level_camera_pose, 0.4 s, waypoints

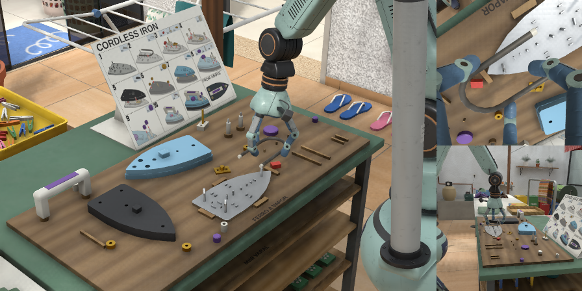R 108 801 1366, -12 98 -13, -97 -9 21, 70, tips 0 -47 147, 30 17 145, -40 25 146. Base. Camera 912, 0 50 86, 100 0 0
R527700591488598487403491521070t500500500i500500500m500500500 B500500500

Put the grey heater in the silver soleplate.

R511709578488598486403491521055t500510499m508487498
